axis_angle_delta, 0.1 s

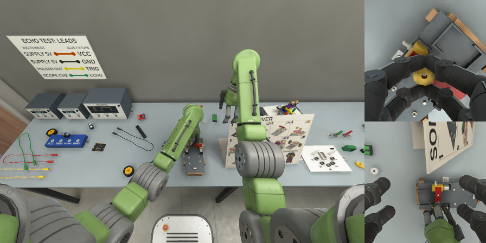R 552 -210 1089, 0 0 -100, -100 -1 0, 74, tips 18 -45 146, 18 45 147, -18 45 147, -18 -45 147. L 511 -47 884, 0 0 -100, 64 -77 0, 0, tips 19 5 146, 18 -5 146, -18 -5 145, -18 5 146. Base. Head 0 52. Camera 109 -2 1593, 62 0 -79, 0 -100 0

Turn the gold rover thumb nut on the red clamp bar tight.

right position: 0.0 0.0 0.0; rotation: -0.95 0.31 0.01 0.1; gripper: 7.4; thumb: 0.0 0.0 0.0; index: 0.0 0.0 0.0; middle: 0.0 0.0 0.0; ring: 0.0 0.0 0.0
left position: 0.0 0.1 0.0; rotation: 0.00 0.01 -1.00 15.4; thumb: 0.0 -1.2 -0.6; index: 0.0 1.9 -1.0; middle: 0.0 1.7 -0.8; ring: 0.0 -1.9 -1.0
base: 0.0 0.0 0.0
